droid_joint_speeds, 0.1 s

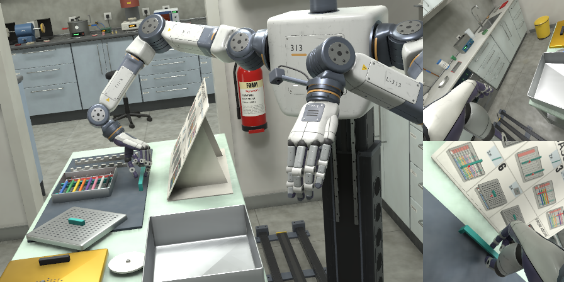R joints 34 103 -81 86 -40 76 11, 216 -567 34, 21 15 -97, -56 83 0, 8, tips 15 30 124, 15 63 126, 7 44 74, -10 40 66, -21 39 59. L joints 65 33 -46 102 42 -98 45, 614 165 248, 0 0 -100, -100 0 0, 96, tips 15 12 123, 21 -106 124, 4 -106 125, -13 -107 122, -28 -104 102. Torso joints 751. Base. Camera 1487 538 631, -80 -52 -30, -51 85 -11

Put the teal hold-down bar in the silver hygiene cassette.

[0.00, 0.00, 0.00, 0.00, 0.00, 0.00, 0.00, 0.96, 0.003, 0.053, 0.003, 0.002, -0.054, -0.001, 0.000, 0.000, 0.000, 0.000, 0.000, 0.000, 0.000, 0.000, 0.000, 0.00, 0.00, 0.00, 0.00, 0.00, 0.00, 0.00, 0.00, 0.000, 0.000, 0.000, 0.000, 0.000, 0.000, 0.000, 0.000, 0.000, 0.000, 0.000, 0.000, 0.000, 0.000, 0.000, 0.000, 0.000, 0.000, 0.00]
